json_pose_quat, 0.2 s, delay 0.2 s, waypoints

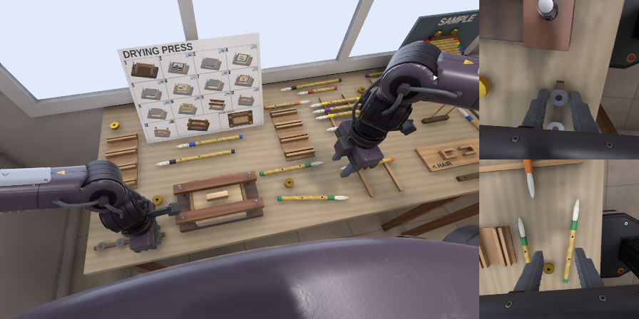R 359 -332 931, 0 0 -100, -100 -1 0, 40. L 315 181 798, 0 0 -100, -100 -1 0, 30. Base. Head -12 59. Camera 121 -15 1457, 50 -10 -86, -20 -98 0
{"right": {"position": [0.359, -0.332, 0.931], "rotation": [0.000, -0.709, 0.705, 0.000], "gripper": 0.040}, "left": {"position": [0.315, 0.181, 0.798], "rotation": [0.000, -0.709, 0.705, -0.002], "gripper": 0.030}, "base": [0.000, 0.000, 0.000], "head": [-0.202, 1.030]}

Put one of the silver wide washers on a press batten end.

{"right": {"position": [0.359, -0.332, 0.932], "rotation": [0.001, -0.710, 0.704, -0.001]}, "left": {"position": [0.319, 0.178, 0.831], "rotation": [-0.003, -0.706, 0.708, 0.001], "gripper": 0.000}, "base": [0.000, 0.001, 0.000], "head": [-0.199, 1.027]}
